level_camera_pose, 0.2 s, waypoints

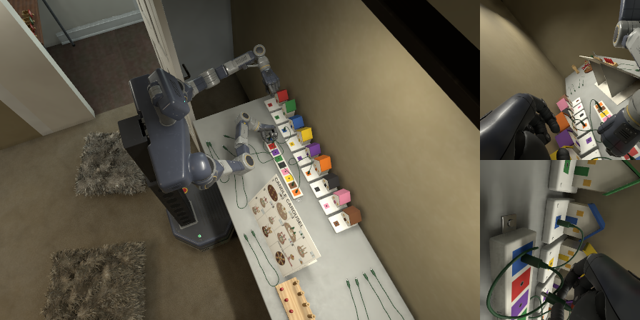R 150 1523 870, 48 54 -69, 77 12 63, 1, tips 19 34 107, 19 56 109, 7 45 62, -10 43 56, -22 42 51. L 126 1325 1048, 19 87 -47, -33 50 80, 12, tips 18 -28 106, 18 -65 107, 7 -44 75, -10 -41 66, -21 -39 59. Base. Camera 1607, -3 89 45, 100 3 0
R537881468548554431577512563001t500500500i500500500m500500500r500500500l500500500 L531831512519587453467550580012t500500500i500500500m500500500r500500500l500500500 B500500500

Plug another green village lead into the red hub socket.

R537887468546554430578513561000t499508496i501492495 Lt500501500m500500499
